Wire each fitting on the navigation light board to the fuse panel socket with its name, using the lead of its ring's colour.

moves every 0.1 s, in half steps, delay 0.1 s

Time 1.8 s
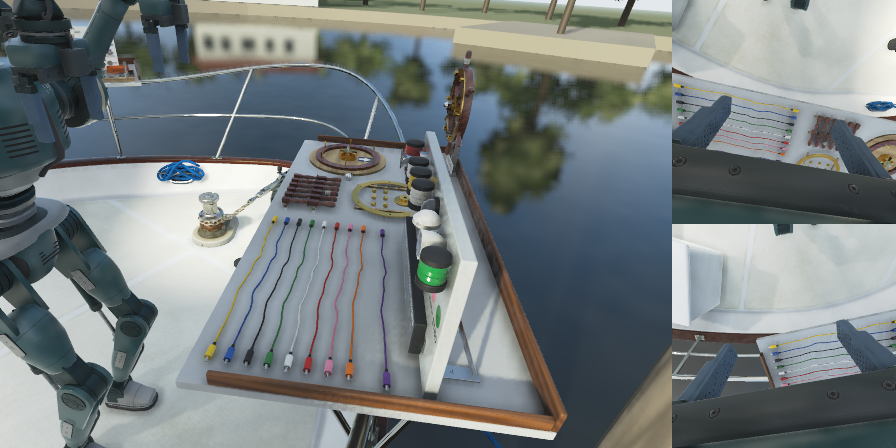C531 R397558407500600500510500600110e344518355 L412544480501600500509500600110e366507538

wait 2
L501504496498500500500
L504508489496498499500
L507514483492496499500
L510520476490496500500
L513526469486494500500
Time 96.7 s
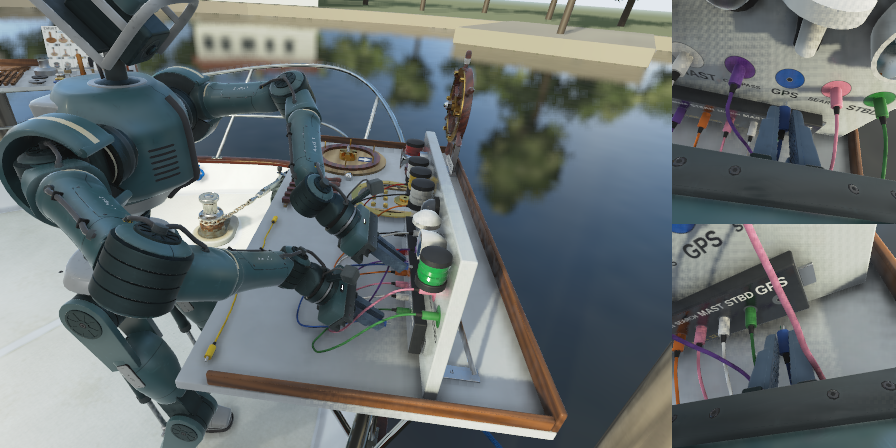C531 R532640390582558503491518402012e455569333 L540612400582557493491501400012e479555472

hold
hold
hold
R514500497 L512500497498500502500
R527500493 L524502494
R534500495 L529502493
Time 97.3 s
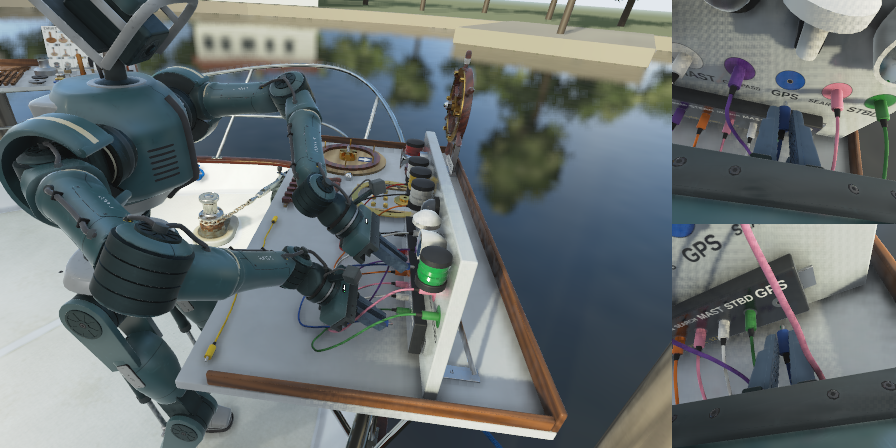C531 R535640390581558503491518402012e455569334 L543612399581558493491500400012e479556472

R532500497 L528500495
R528500497 L524500498
R524500498 L522500498
R522500498 L522500498
R522500498 L522500498
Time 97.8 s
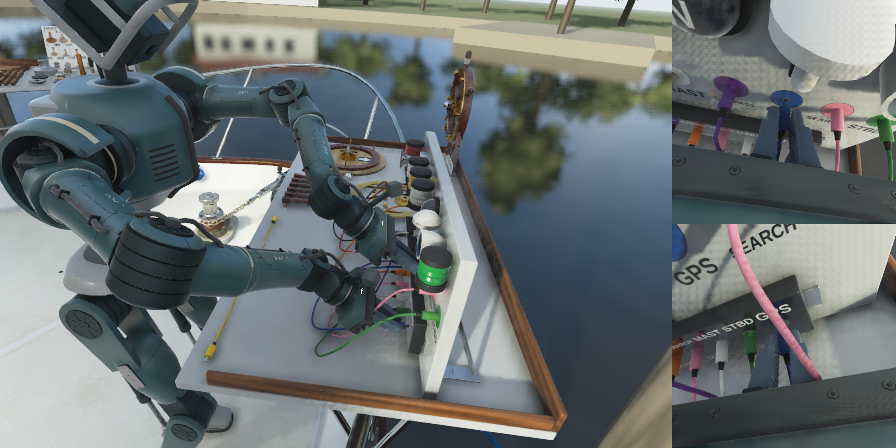C531 R542640389581558503491518402012e458569336 L549612398581558492491500400012e479559470

R524500498500500498500 L524500498
R530500497 L530502497
R534500495 L534502497
R540500494 L538502496
L534502497
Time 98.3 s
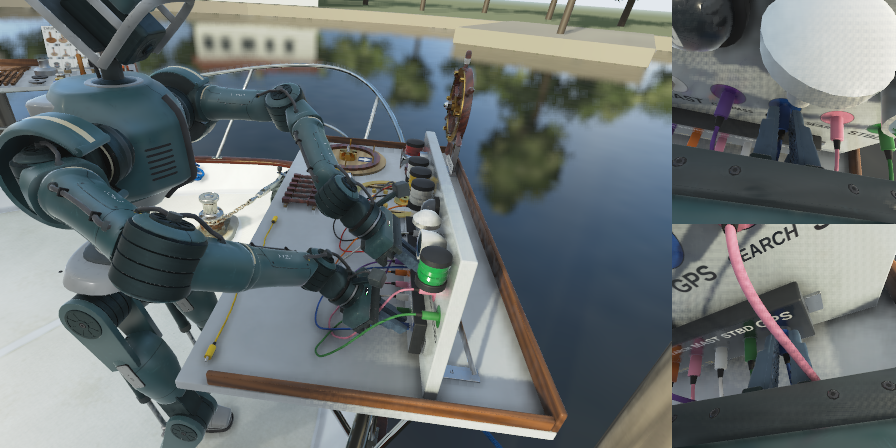C531 R544640389580559503491518402012e459569338 L551612398580560493491500400012e478562468

L528500497
R518498498 L518500498
R508498499 L508500499
R500498500 L502500500
R496498500 L498500500
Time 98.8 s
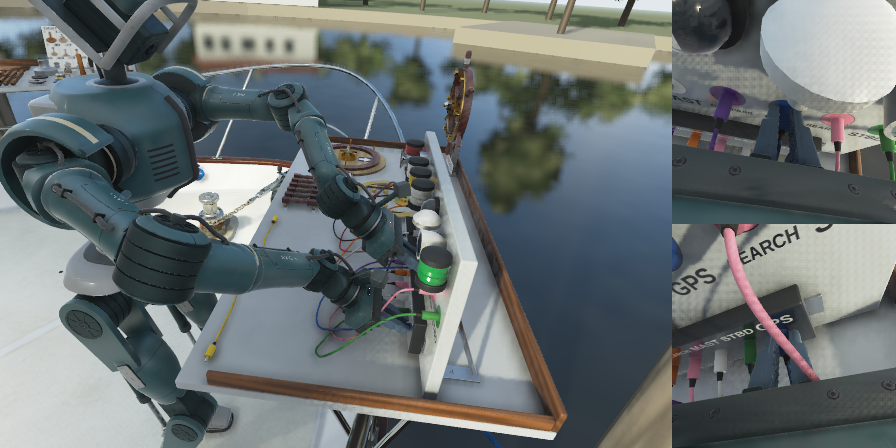C531 R544640389581558503491518402012e459569337 L551612398580559493491500400012e479561470

L498500500
L498500500
hold
hold
R496498500500500500515 L496500500500500500515
hold
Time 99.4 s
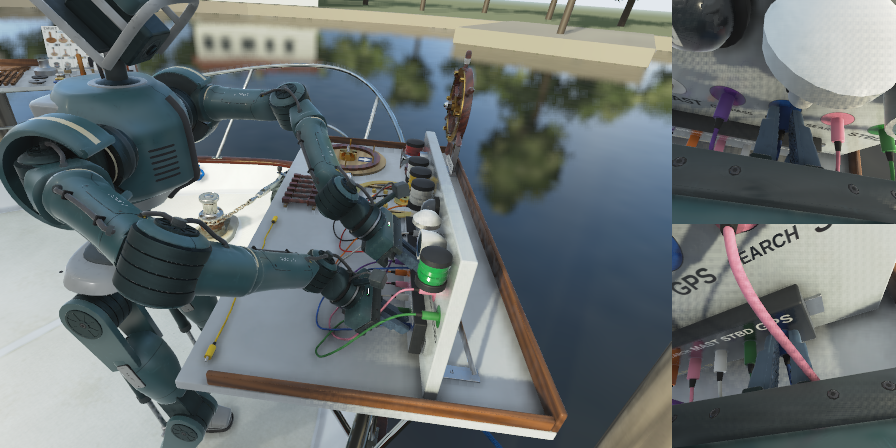C531 R544640389582558503491518402013e458569337 L551612398581558492491500400013e479560470

hold
hold
L502500500
hold
R488500501 L492498501
